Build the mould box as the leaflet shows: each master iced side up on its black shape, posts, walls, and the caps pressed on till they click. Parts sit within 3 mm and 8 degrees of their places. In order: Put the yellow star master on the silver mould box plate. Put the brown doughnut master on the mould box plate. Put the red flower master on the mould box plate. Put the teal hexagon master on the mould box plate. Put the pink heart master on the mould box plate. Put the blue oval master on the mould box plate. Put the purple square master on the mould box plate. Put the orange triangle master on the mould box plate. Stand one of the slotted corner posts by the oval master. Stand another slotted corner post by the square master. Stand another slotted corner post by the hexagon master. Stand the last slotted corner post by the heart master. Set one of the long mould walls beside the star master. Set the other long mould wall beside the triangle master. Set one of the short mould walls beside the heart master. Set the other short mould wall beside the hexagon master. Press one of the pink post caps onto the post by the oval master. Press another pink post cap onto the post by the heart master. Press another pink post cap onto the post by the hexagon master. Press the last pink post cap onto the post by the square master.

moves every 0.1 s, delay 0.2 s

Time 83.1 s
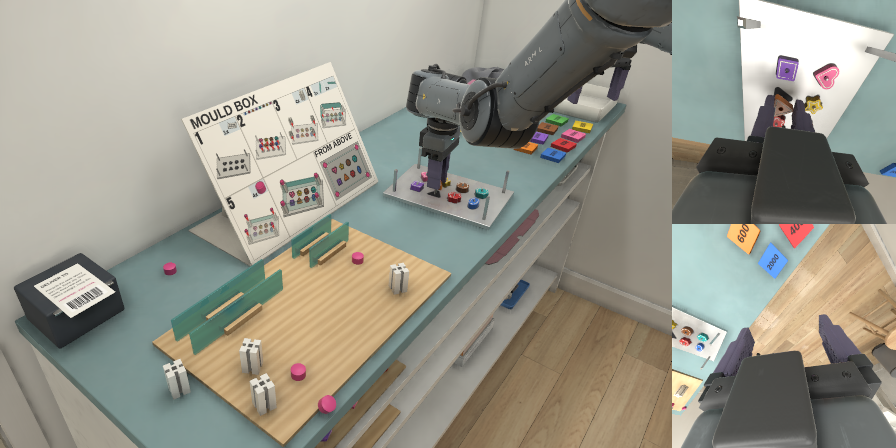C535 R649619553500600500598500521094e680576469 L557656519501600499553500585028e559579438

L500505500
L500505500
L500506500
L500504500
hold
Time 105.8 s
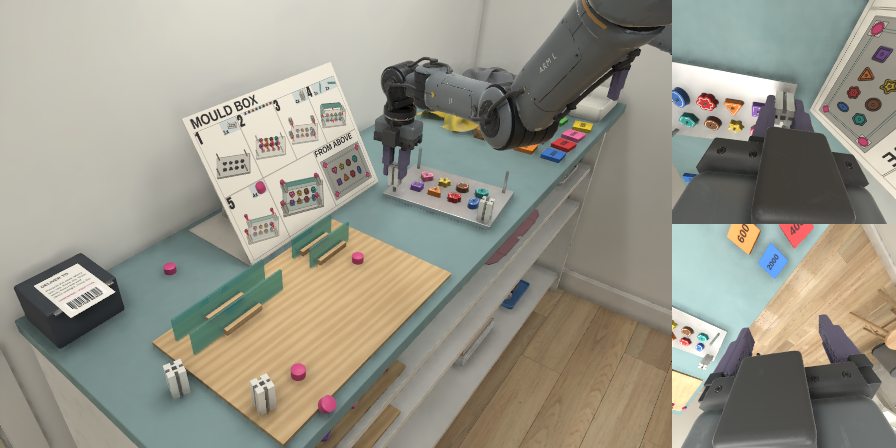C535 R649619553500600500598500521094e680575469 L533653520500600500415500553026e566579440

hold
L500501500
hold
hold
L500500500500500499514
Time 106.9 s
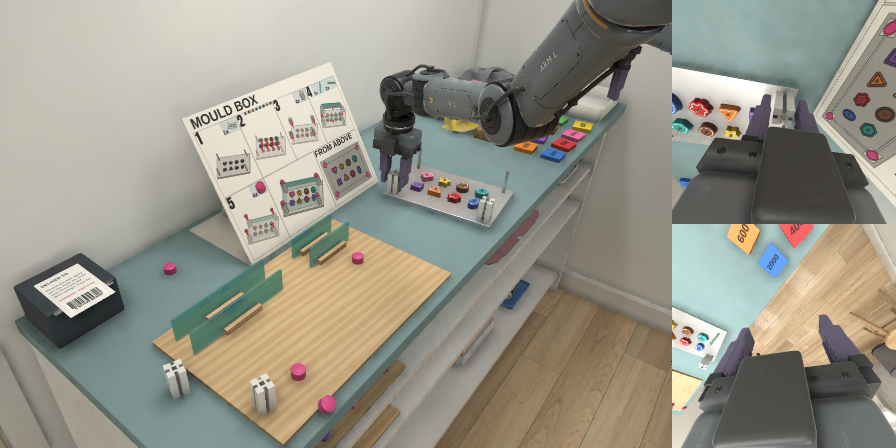C535 R649619553500600500598500521094e680575469 L533656520501600500416500554032e567579441

hold
L500494500
L499487499500500500509
L497480496500501501500
L494477491
L486485478500502500500
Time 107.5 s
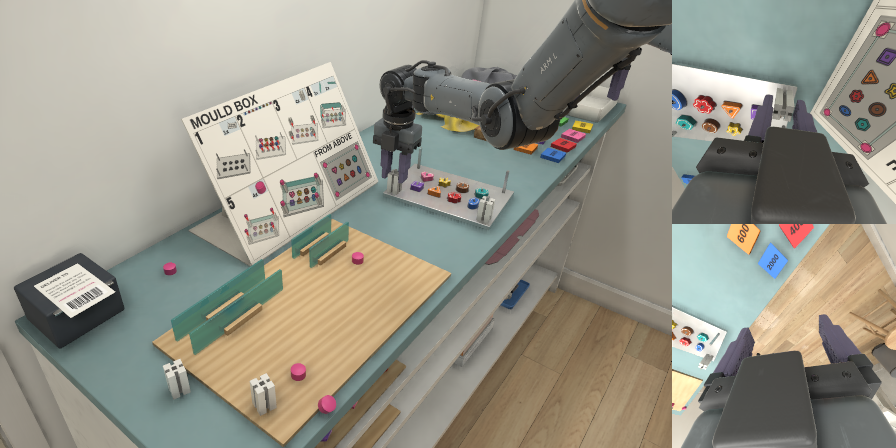C535 R649619553500600500598500521094e680575469 L532650520500600500416500554032e566580438

L477494465500504499500
L470499453499505499500
L466500449499505500500
L466501448500506500500
L466501447500506500500
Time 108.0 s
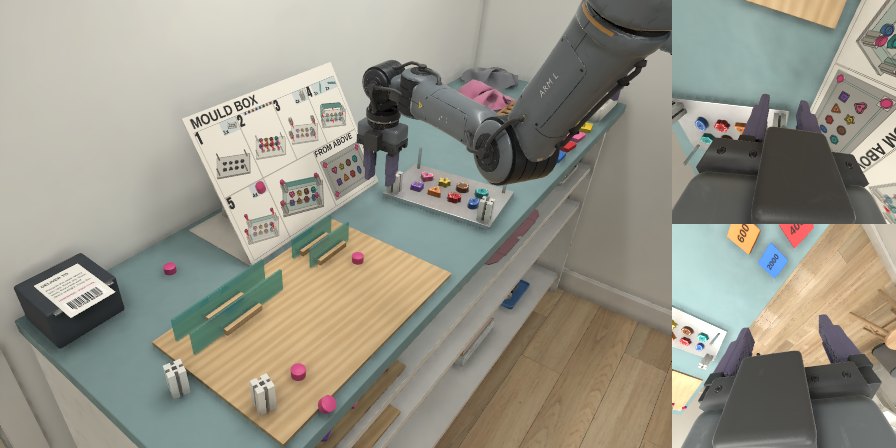C535 R649619553500600500598500521094e680575469 L519646500500600500420500560041e562589422

L466500446499505500500
L465500447499505500500
L465500448500506500500
L465500447500505500500
L466501447499505500500
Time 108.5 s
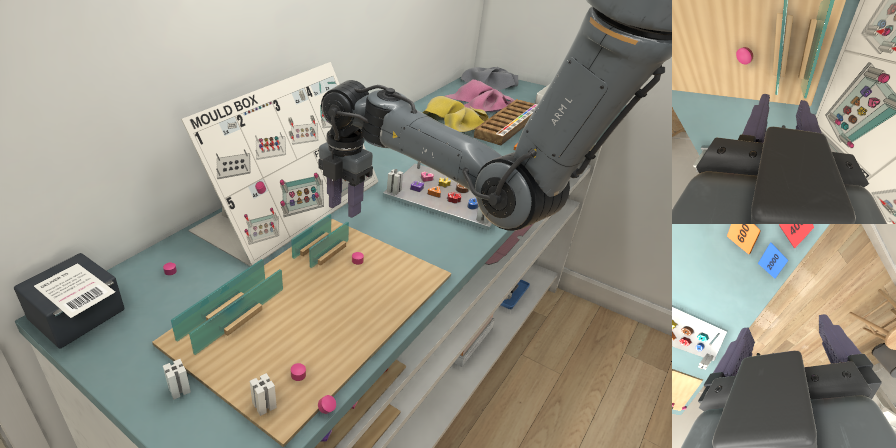C535 R649619553500600500598500521094e680575469 L500646470501600500427500569041e561593405

L466501448499506501500
L465500447500506501500
L465500447500505500500
L466500448500505500500
L466500448500505500500
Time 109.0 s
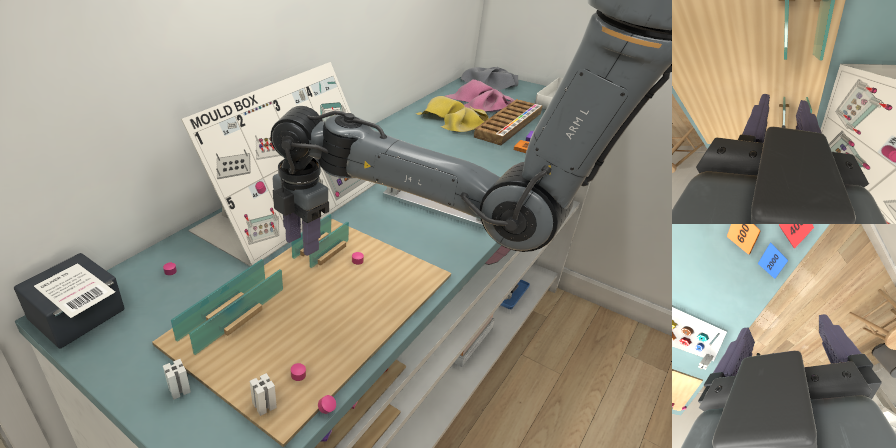C535 R649619553500600500598500521094e680575469 L480646441500600500435500576041e560594398

L466500447499505500500
L465499447499506501500
L465499448500506501500
L466500448500505500500
L466500447499504500500
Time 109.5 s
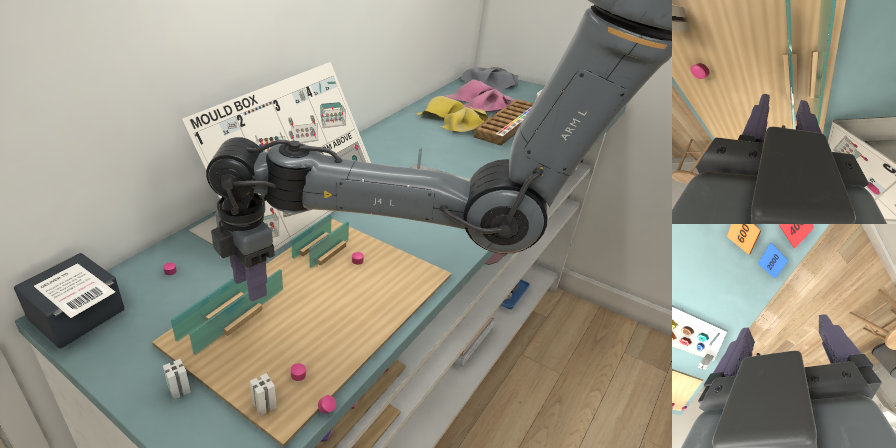C535 R649619553500600500598500521094e680575469 L461646411500600501443500582041e550592395

L466500447499504500500
L470500453
L475499462500501501500
L484499476
L493500488
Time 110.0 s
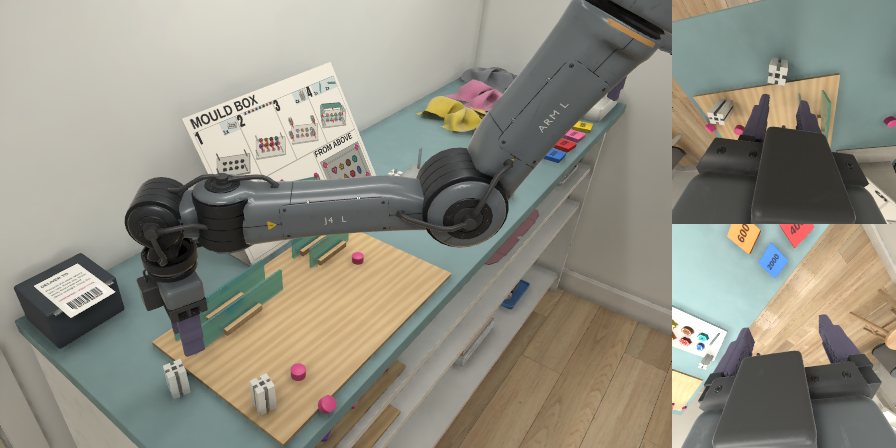C535 R649619553500600500598500521094e680575469 L444646385500600500448500586041e534584389

L498501496
L499500499
hold
hold
hold
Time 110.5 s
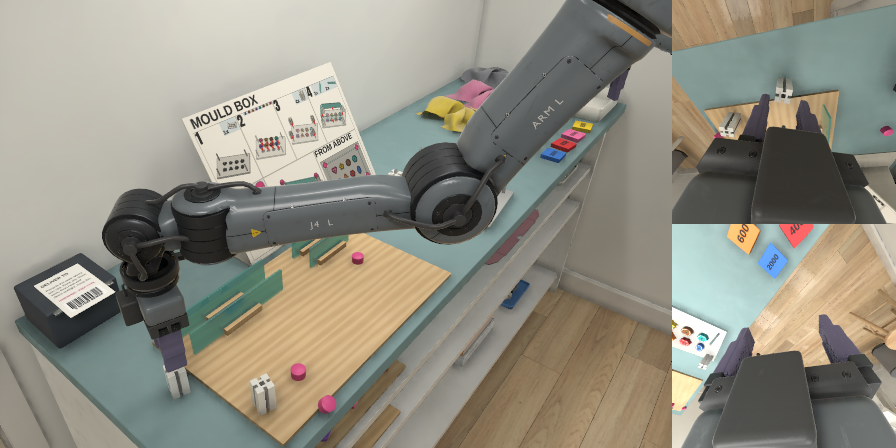C535 R649619553500600500598500521094e680575469 L441646382500600500448500586041e532583387

L500503499
L499506499500499500500
L499512499e497498495
L499519500
L500523499
L501522500
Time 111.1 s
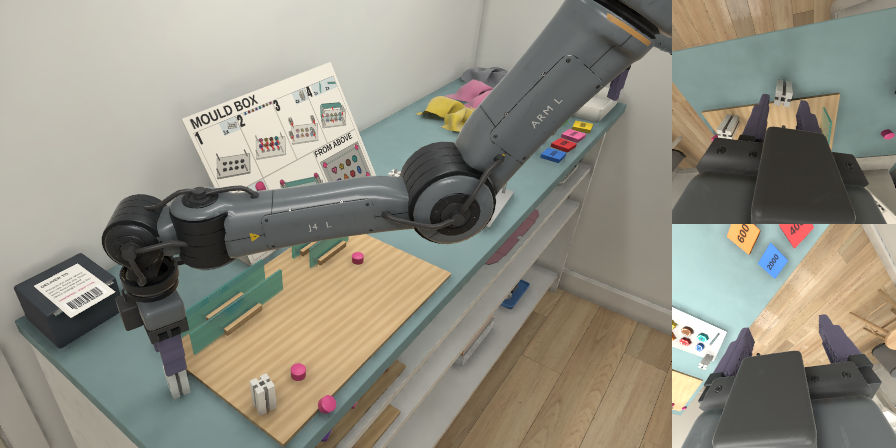C535 R649619553500600500598500521094e680575469 L441649382500600500448500585041e531582386

L501515500
L500507500500500500460
L499502500
hold
hold
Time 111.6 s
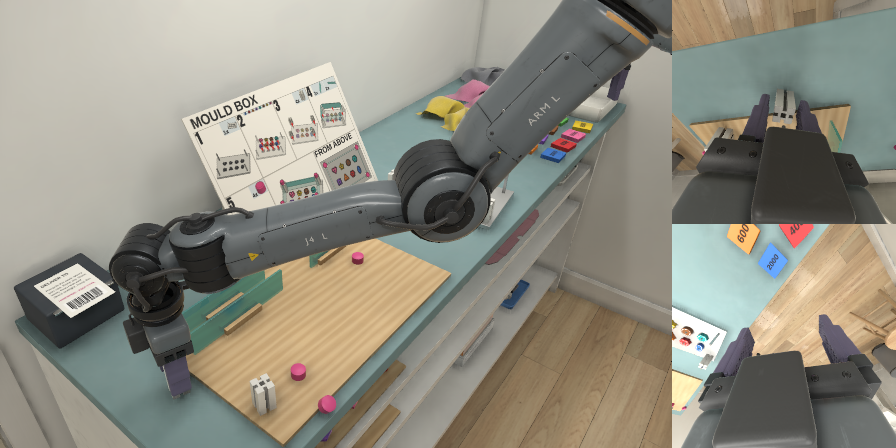C535 R649619553500600500598500521094e680575469 L441658382500600500448500585040e529580386

hold
hold
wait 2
L501496501
L504490503
L512477511500499500500
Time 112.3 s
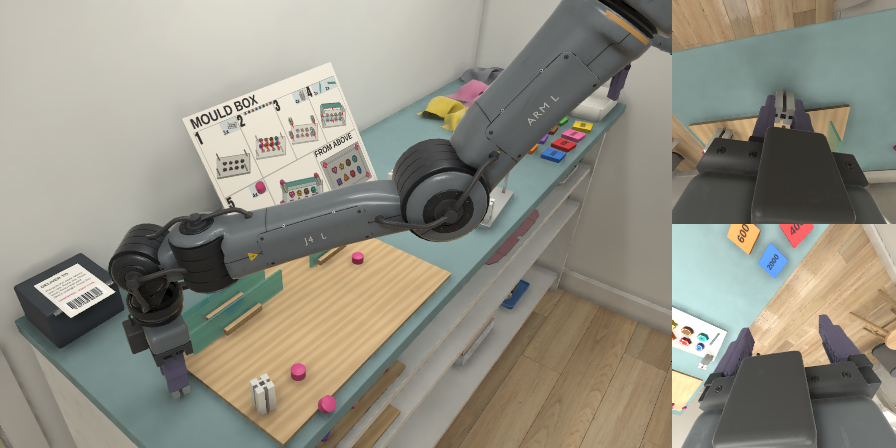C535 R649619553500600500598500521094e680575469 L441658382500600500448500585026e529581386

L522465520500498500500
L533461530500497500500
L541464537500496499500
L545477541500496499500
L546489542500496499500
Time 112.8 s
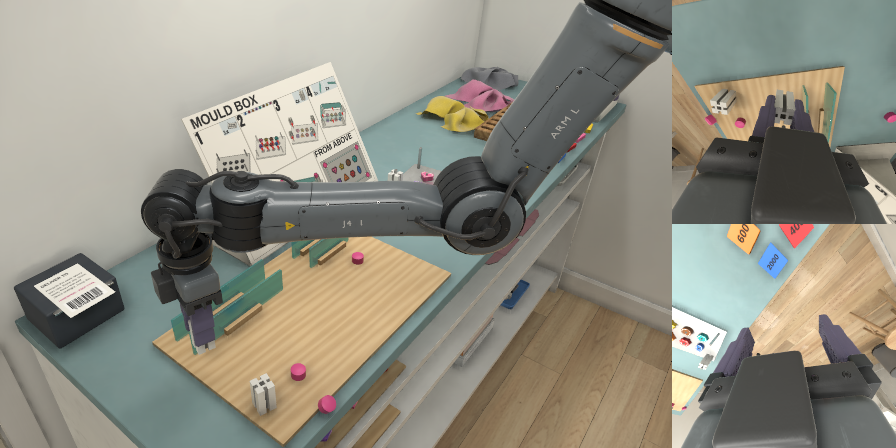C535 R649619553500600500598500521094e680575469 L455640394499600500444500583026e546590391

L546496541500496499500
L545499541500496499500
L546501542501496499500
L546501542501496499500
L546501541500496500500
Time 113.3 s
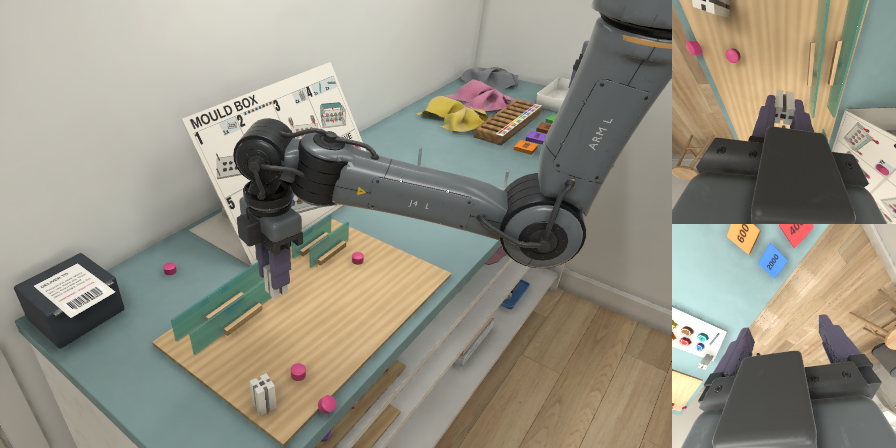C535 R649619553500600500598500521094e680575469 L481637417500600500438500578026e567596392

L545500541500496500500
L546500542500496499500
L546500542501496499500
L545501541501496500500
L545501541500496500500e505500495
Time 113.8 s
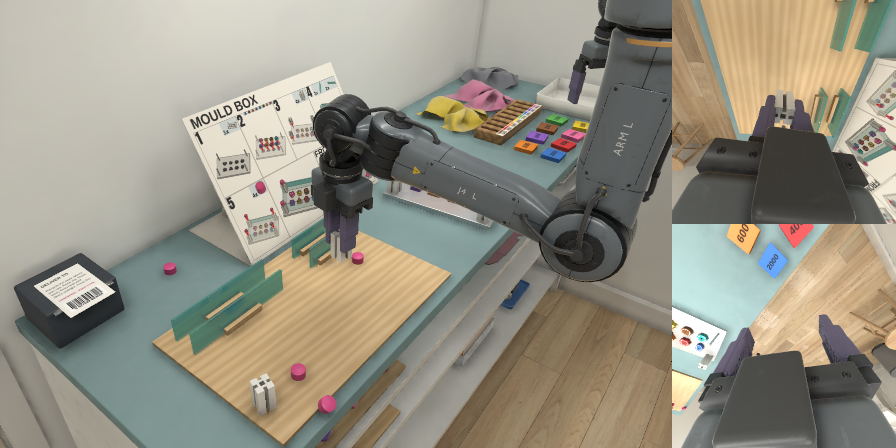C535 R649619553500600500598500521094e680575469 L504637437500600499432500574026e576597387

L545500541500496500500
L545499542501496499500
L545500542501496499500
L545500542500496500500
L545500541500496500500
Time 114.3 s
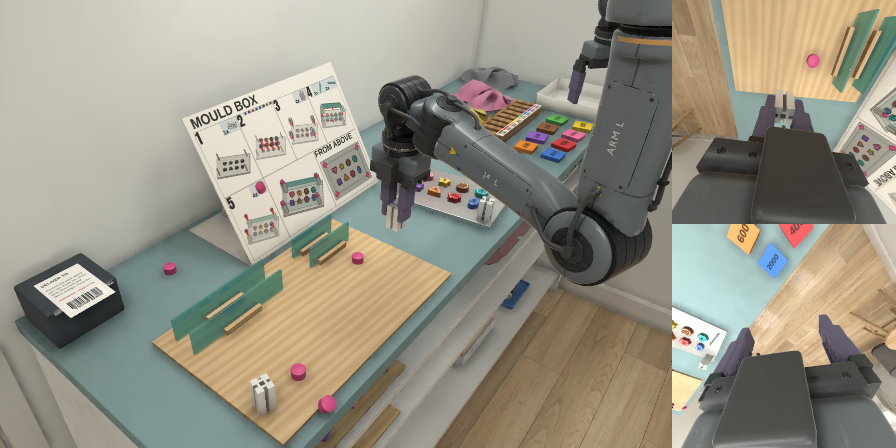C535 R649619553500600500598500521094e680575469 L529637460500600500427500568026e578596384

L545500541501496499500
L546500542501496499500
L545500542500496500500
L545500542500496500500
L545500541500496500500
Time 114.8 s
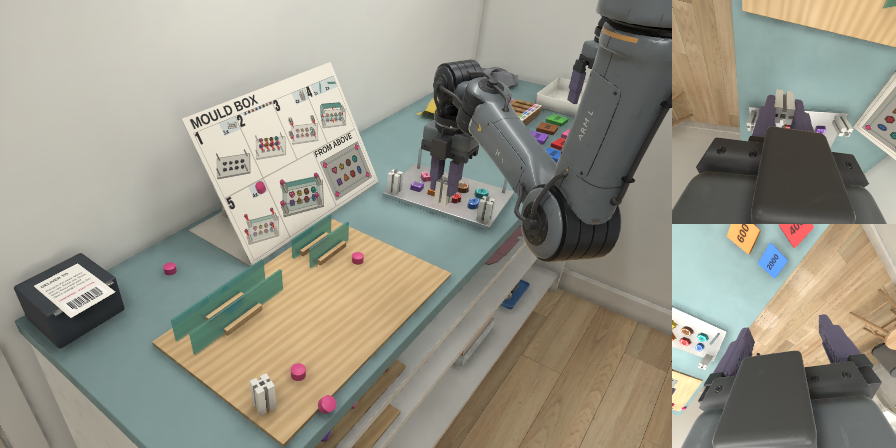C535 R649619553500600500598500521094e680575469 L557637485500600500421500561026e572596397

L545500541501496500500
L545500541501496500500
L545499541500496499500
L543499540
L537499533501499500500
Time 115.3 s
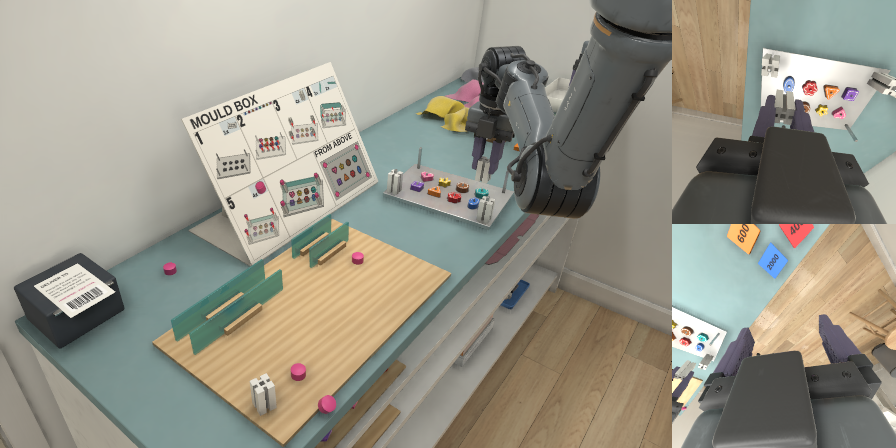C535 R649619553500600500598500521094e680575469 L583637507500600499416500555026e577592419

L530500526
L517503515
L508505507
L502505502
L500503500
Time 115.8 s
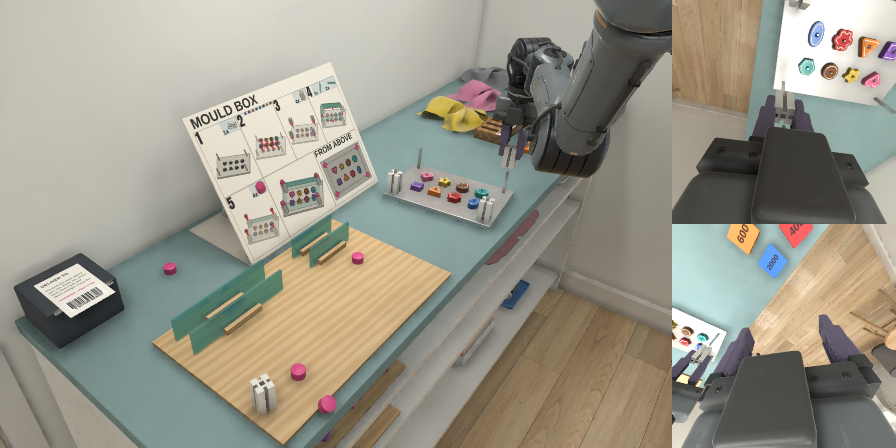C535 R649619553500600500598500521094e680575469 L596638519500600500416500554026e584586431

L500501500
L500501500
L500501500
hold
L500501500
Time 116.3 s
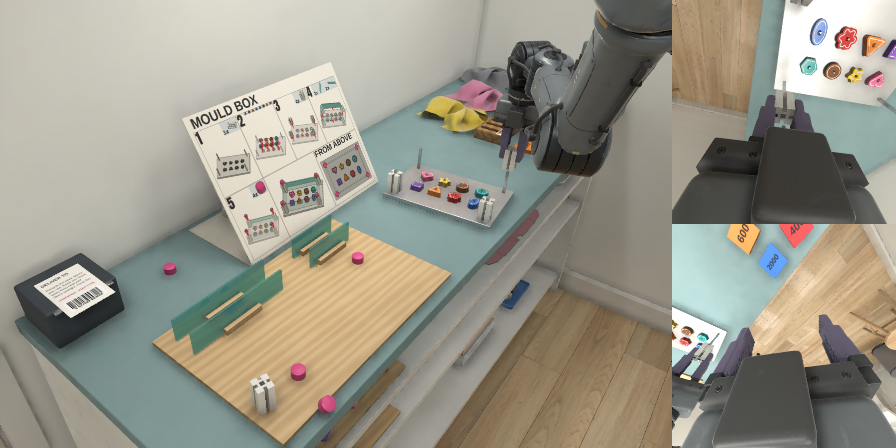C535 R649619553500600500598500521094e680575469 L596639520500600500416500554026e584586431

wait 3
L499500500
L499501500
L499503499500499500500
L500504499
L500504500
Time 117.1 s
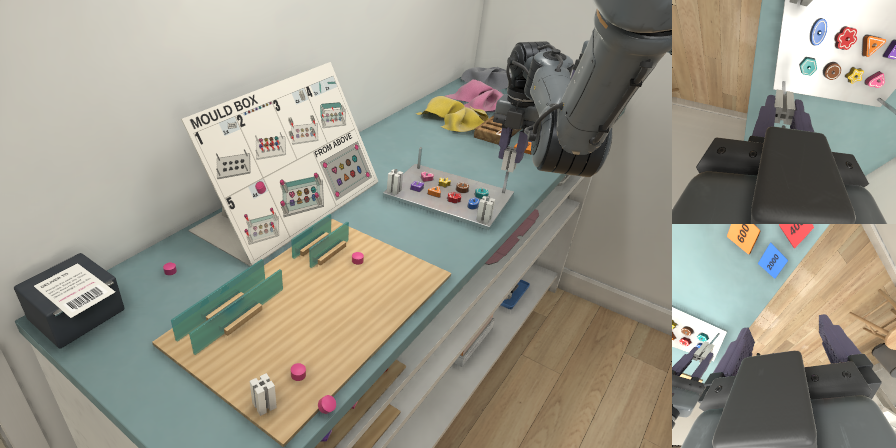C535 R649619553500600500598500521094e680575469 L596640520500600500416500554026e584586430

L500504500
L500503500
L500504500
L500503500
hold
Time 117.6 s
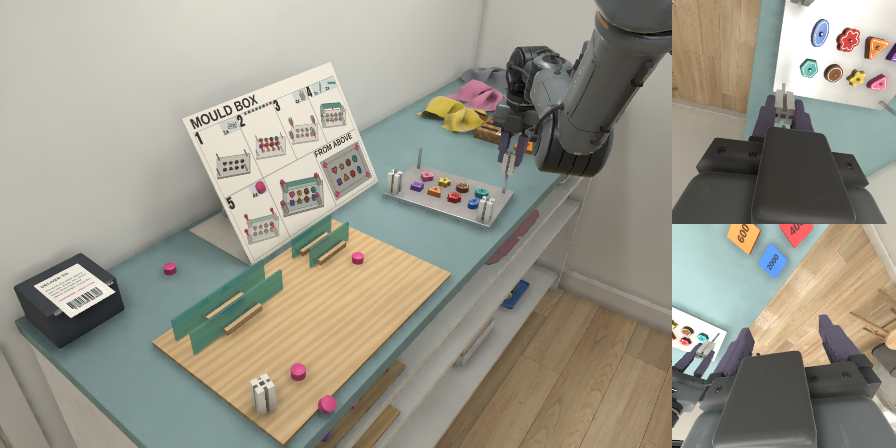C535 R649619553500600500598500521094e680575469 L596642519500600500415500553026e585586430

hold
L500502500
L500504500
L500508500
L500513500
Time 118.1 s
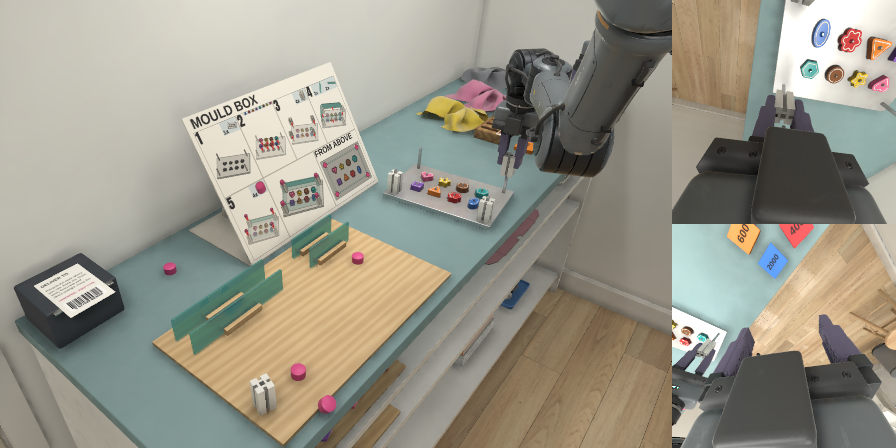C535 R649619553500600500598500521094e680575469 L596644519500600500415500553026e585586430

L500517500
L500518500
L500517500
L500514500
L500509500
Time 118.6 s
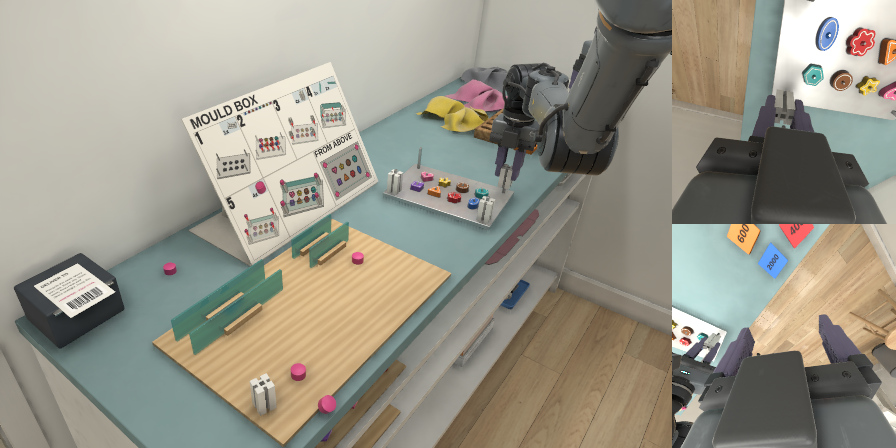C535 R649619553500600500598500521094e680575469 L596652519500600500416500553026e587586431

L500505500
L500502500
hold
hold
L500500500500500500515
L500500500500500500506
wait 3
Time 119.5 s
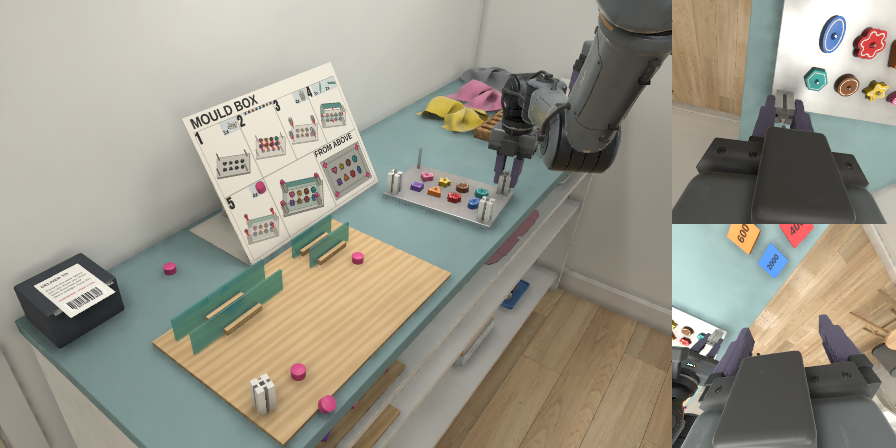C535 R649619553500600500598500521094e680575469 L596655519500600500415500553026e587585431

hold
hold
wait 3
L500497500
L500492500
L500482500
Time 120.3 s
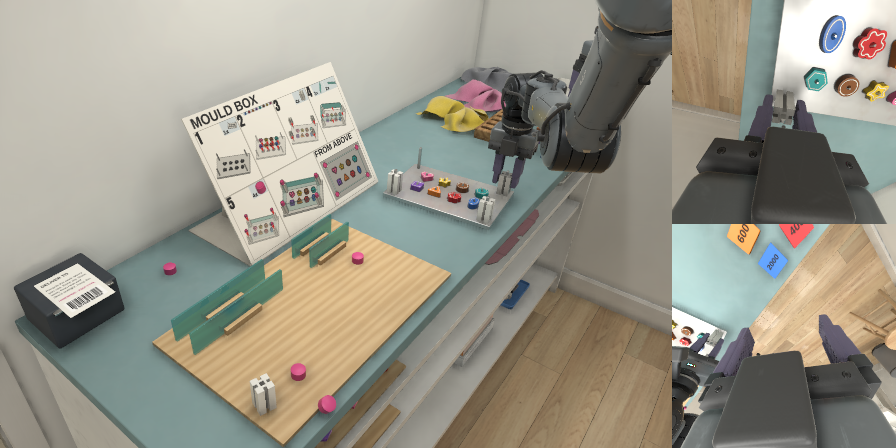C535 R649619553500600500598500521094e680575469 L596655519500600500415500553032e587585431

L500472500
L500465500
L500461500
L500463501
L500468501
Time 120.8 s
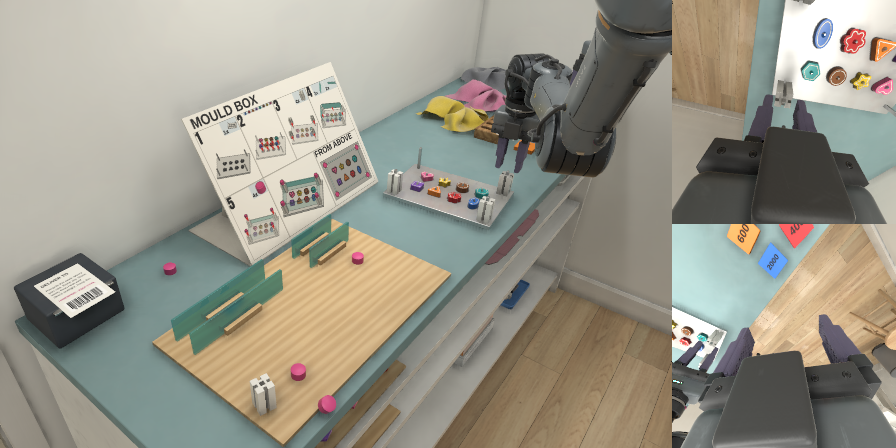C535 R649619553500600500598500521094e680575469 L596641519500600501415500553032e584586430

L500479500
L500490500
L500496500
hold
hold
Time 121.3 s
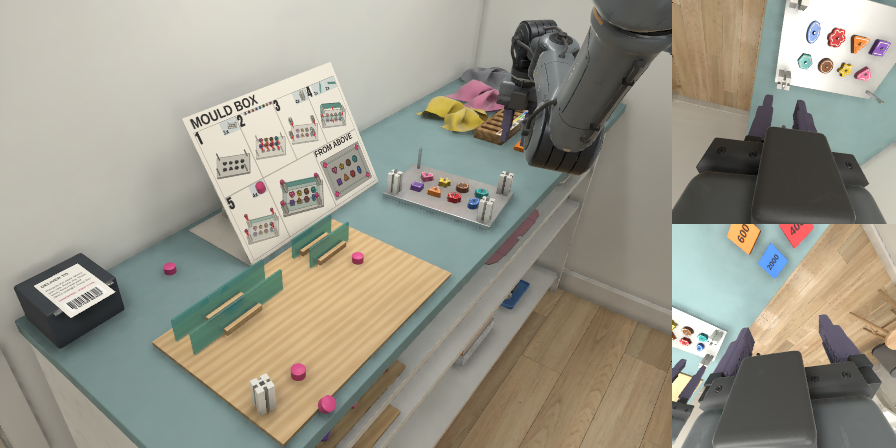C535 R649619553500600500598500521094e680575469 L596629519500600500416500553032e582585432

hold
B503497503
B510488512
L500500501 B520477523
B529467532
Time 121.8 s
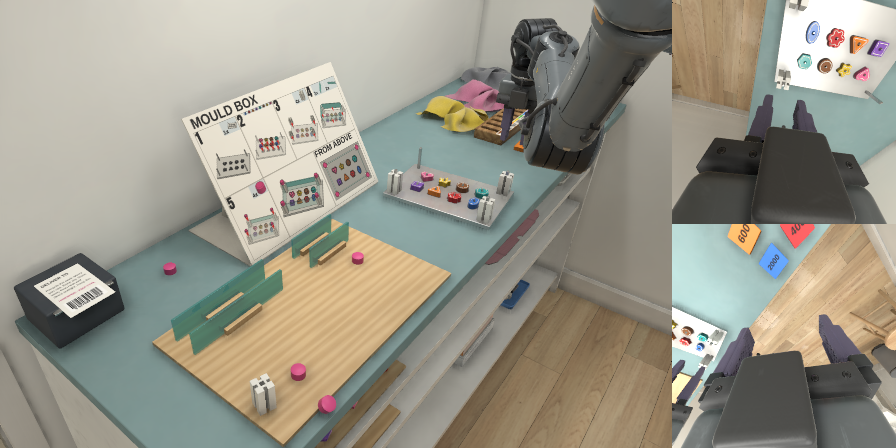C535 R648619555500600500597500522094e680576471 L595629520500600500415500552032e583585433

B535462537
B535462538
B531466533
B523475525
B512487514
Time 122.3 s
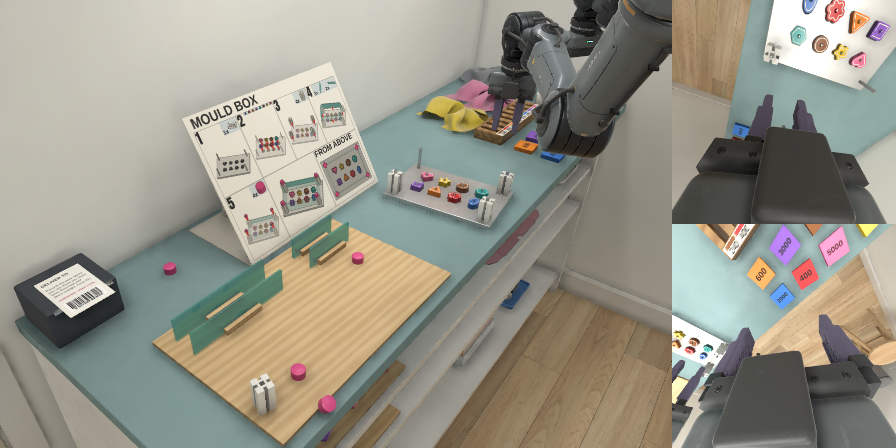C535 R642618575500600500594500534094e683575493 L594628535500600501409500542032e590585444

hold
hold
hold
hold
hold
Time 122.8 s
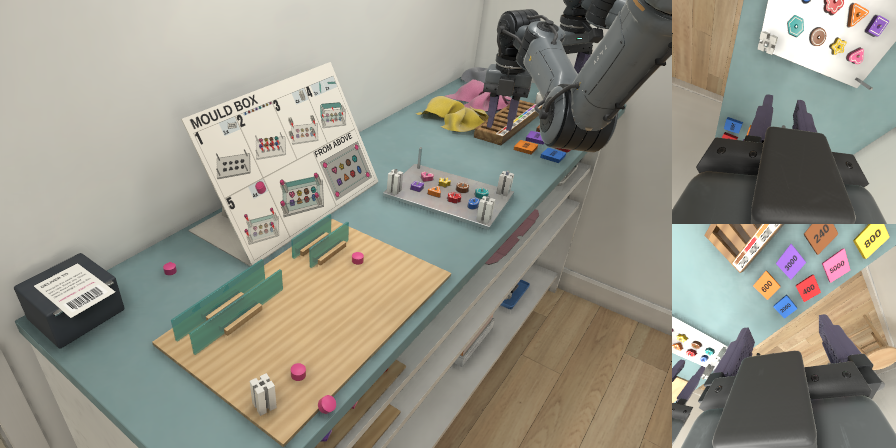C535 R639619580500600500593500537094e684575502 L593629538500600500408500538032e593585449

hold
L498500497500500500509
L494501492500501500500
L486502480500502500500
L478503468500504500500
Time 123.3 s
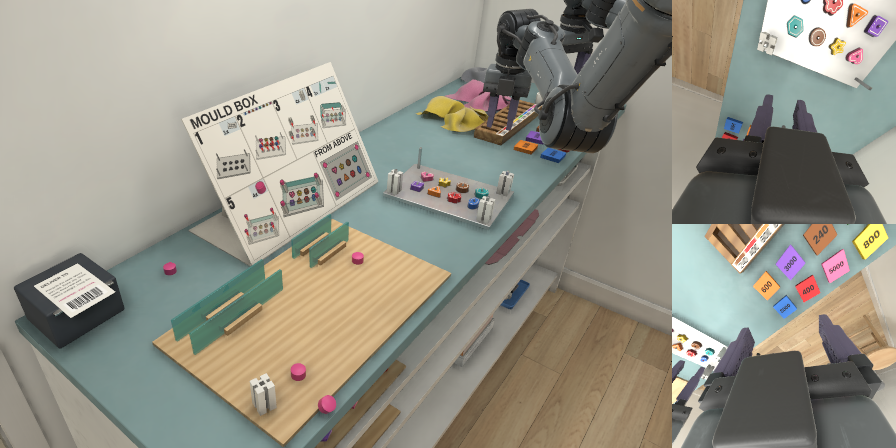C535 R640618580500600500593500537094e684575502 L592629536500600500408500539032e593586448

L470506458500505500500
L465508452500505500500
L464511450499506500500
L464513450499506500500
L464513450500506500500
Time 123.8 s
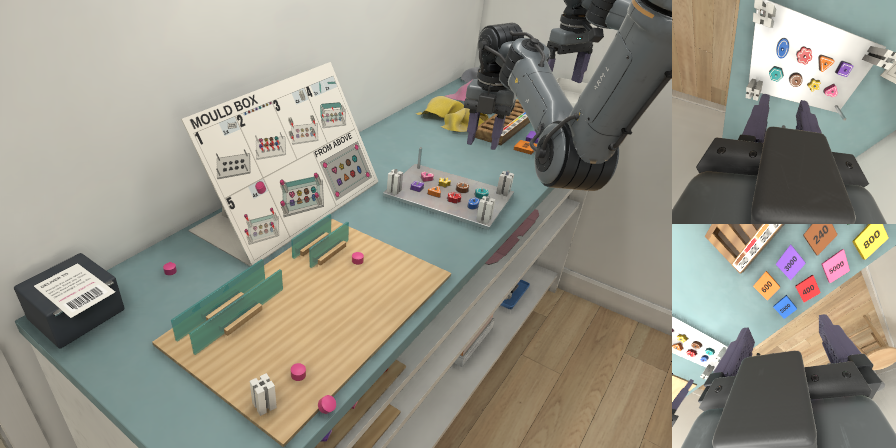C535 R640619580500600500593500537094e684575502 L575632513500600501412500547041e587594426

L464514449500506500500
L464515449499505500500
L465514450499505501500
L464512451500506501500
L464510450500506500500
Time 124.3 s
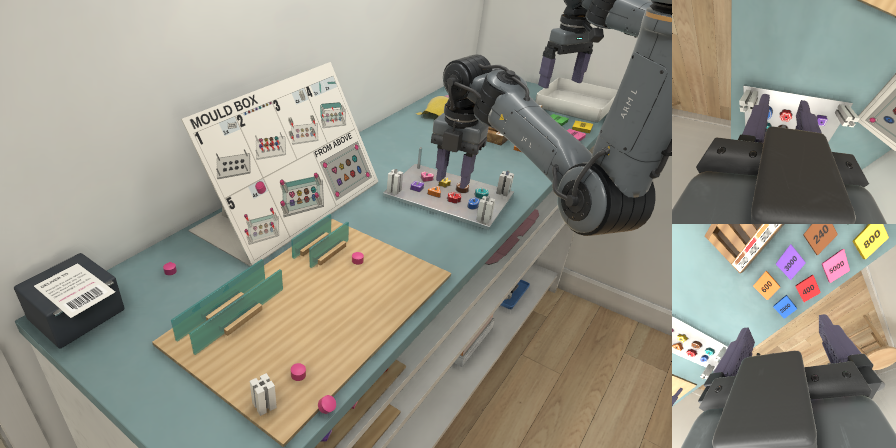C535 R640619580500600500593500537094e684575502 L557639488500600500417500556041e590596408

L465508450499506500500e521499487
L464506450499506501500
L464503450500505500500
L464502450500505500500
L464501451499506501500
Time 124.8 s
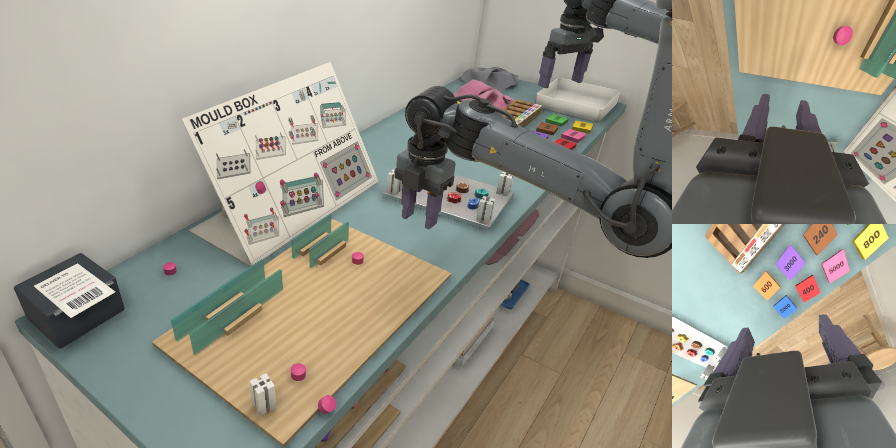C535 R640619580500600500593500537094e684575502 L534644457500600501424500566041e603596398

L463500451499506501500
L463500451500506500500
L464500451500505500500
L464500451499505500500
L463500450499506500500
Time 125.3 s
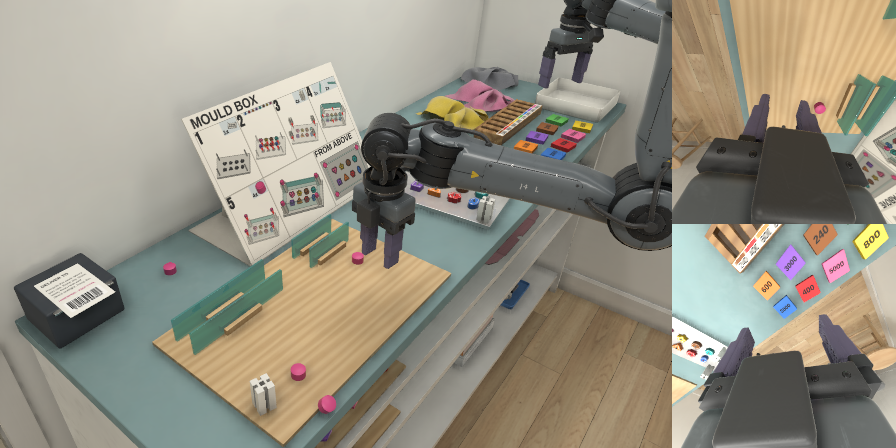C535 R640619580500600500593500537094e684575502 L514644430500600501432500574041e601596404

L464500451500506500500
L464500451500505500500
L463499451500506501500
L463499450500506501500
L464500450499505500500
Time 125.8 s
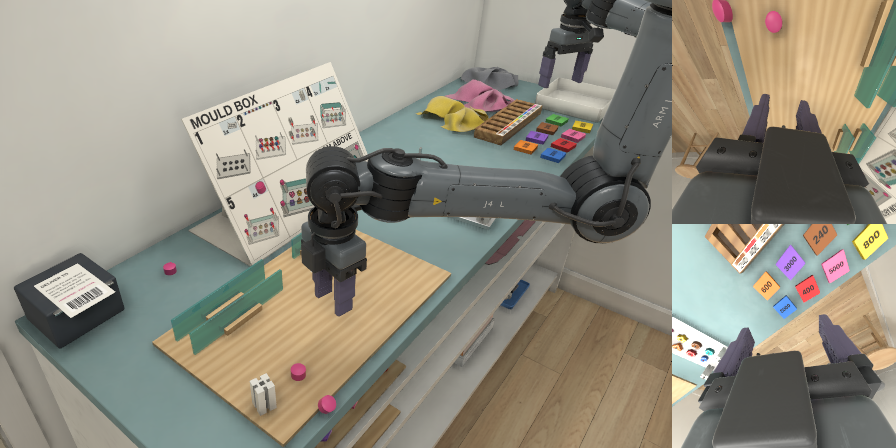C535 R640619580500600500593500537094e684575502 L496644404501600501440500580041e588596407

L464500452499504500500
L468499457
L474499464500501501500
L483500477
L492500490
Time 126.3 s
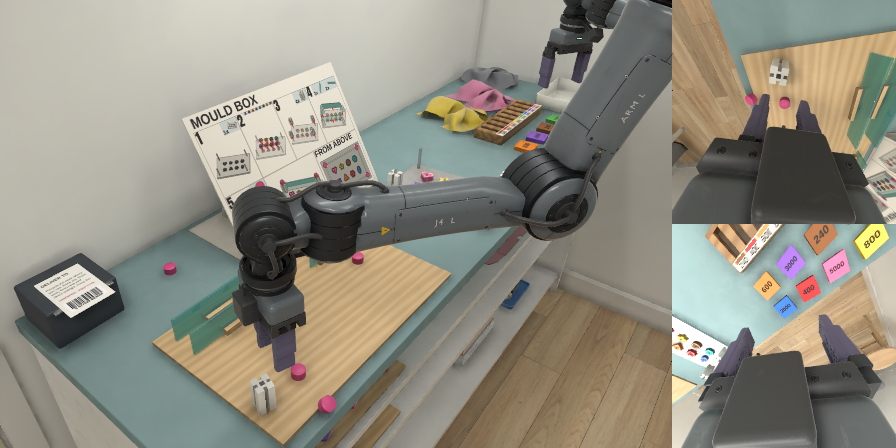C535 R639619580500600500593500537094e684575502 L476644377500600501446500584041e564589399

L498500497
hold
L499500499
L499500500
hold
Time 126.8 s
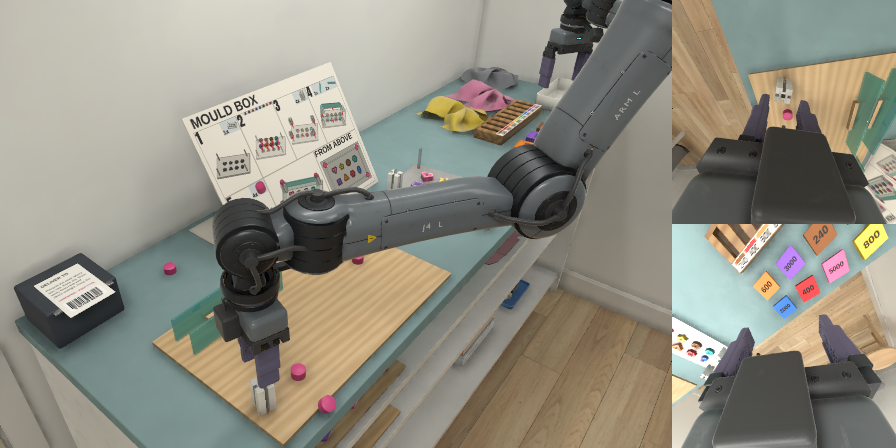C535 R640619580500600500593500537094e684575502 L474644374500600500446500584041e561588398

hold
L500502500
L500506500
L501513499
L500519499
L500523500
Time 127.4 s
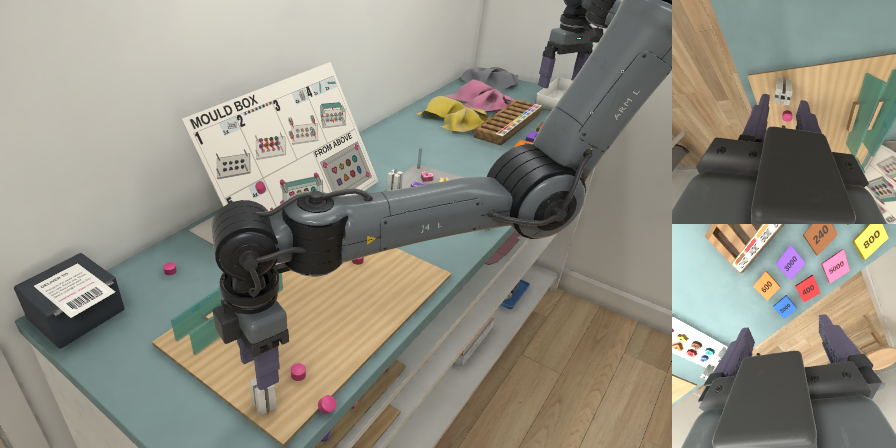C535 R640619580500600500593500537094e684575502 L474646374500600500446500584041e561588397

L500522500499500500500
L500515500
L500507500500500500460
L500503500
hold
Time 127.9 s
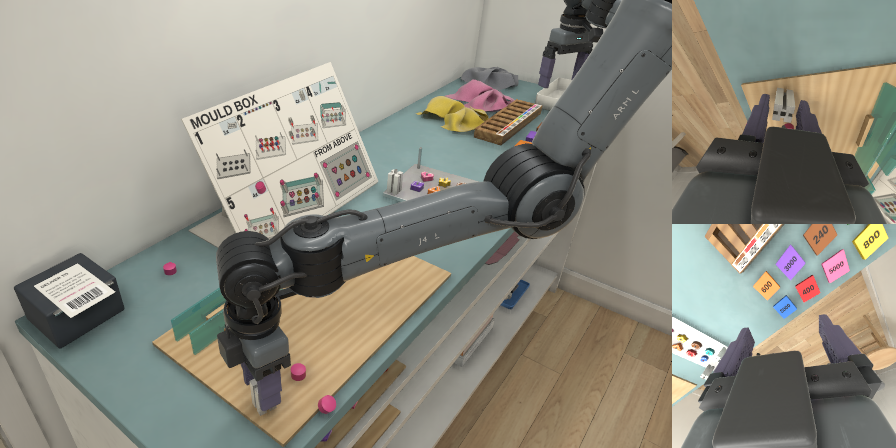C535 R640619580500600500593500537094e684575502 L474656373500600500446500584041e560587397

hold
hold
hold
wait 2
L501495502
L502487506
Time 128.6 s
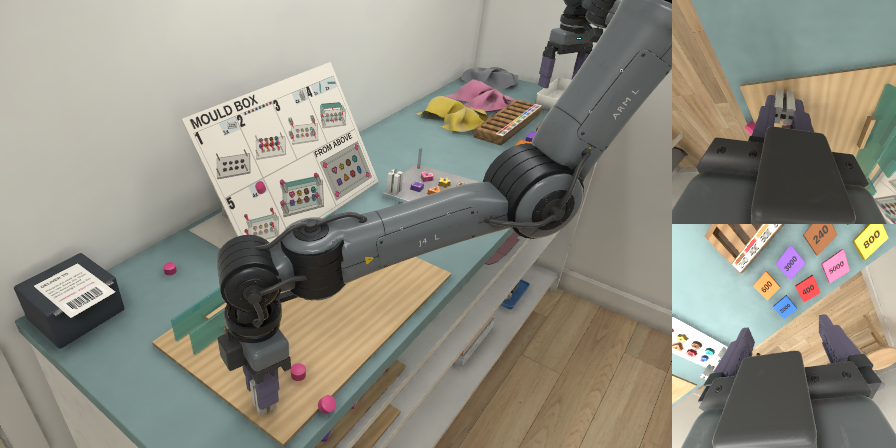C535 R640619580500600500593500537094e684575502 L474657373500600500446500584026e560587397

L507474518500498500500
L513463531500497500500
L519463545500497499500
L523470554500496499500
L525483558500495499500
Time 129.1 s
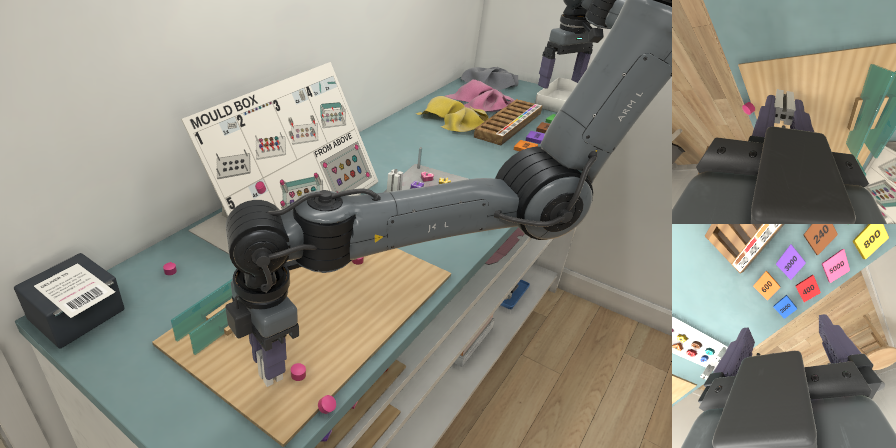C535 R640619580500600500593500537094e684575502 L478644384499600499444500583026e569591402

L526494559501495499500
L526499560501496500500
L526500560501496500500
L526501559500495499500e517503508
L525501559500495499500e513502507
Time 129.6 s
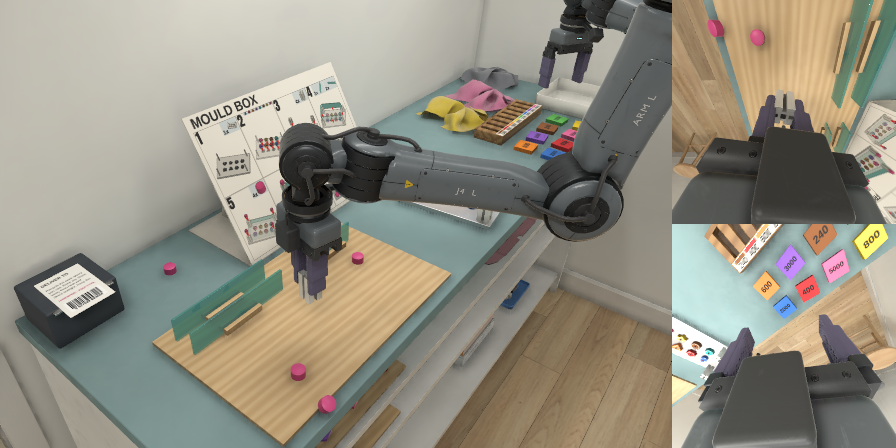C535 R640619580500600500593500537094e684575502 L492637416500600500437500578026e582595406

L525500560501496500500
L526500559501496500500
L526500559500495500500
L525500559500495500500
L524500559501495500500
